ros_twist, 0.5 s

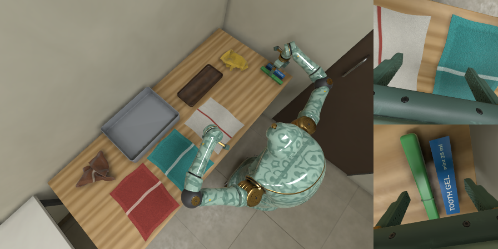R 503 -568 51, 0 0 -100, -7 -100 0, 96. L 472 189 162, 0 0 -100, 0 100 0, 110. Base. Camera 379 428 1180, 25 -22 -94, -72 -70 -2

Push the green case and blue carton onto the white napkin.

right_twist: {linear: {x: 0.000, y: 0.000, z: -0.025}, angular: {x: 0.00, y: 0.00, z: 0.00}}
right_gripper: {position: 0.093}
left_twist: {linear: {x: 0.000, y: 0.000, z: 0.000}, angular: {x: 0.00, y: 0.00, z: 0.00}}
left_gripper: {position: 0.110}
cmd_vel: {linear: {x: 0.000, y: 0.000}, angular: {z: 0.000}}
